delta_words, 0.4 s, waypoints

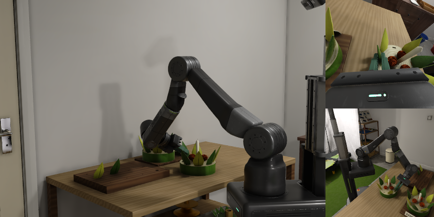R 99 455 1961, 74 54 40, 64 -37 -68, 9. Base. Camera 533, 0 13 99, 100 1 0

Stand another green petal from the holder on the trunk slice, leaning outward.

R down 7 close 1
